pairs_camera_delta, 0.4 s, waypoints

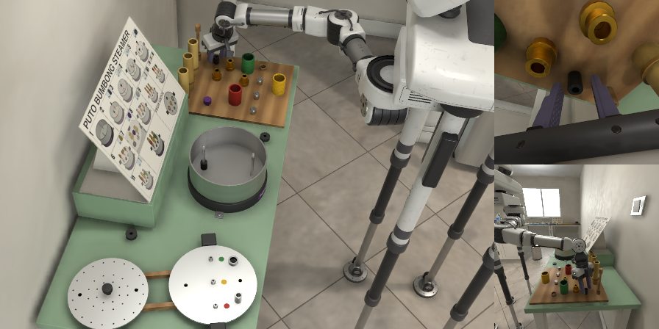R -106 -367 2155, -19 43 89, -85 39 -37, 38. Base. Camera 1481, 5 -63 -77

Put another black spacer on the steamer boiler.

position x=+0 y=+0 z=+0 grip=-38 | base forward=+0 left=+0 turn_left=+0.0
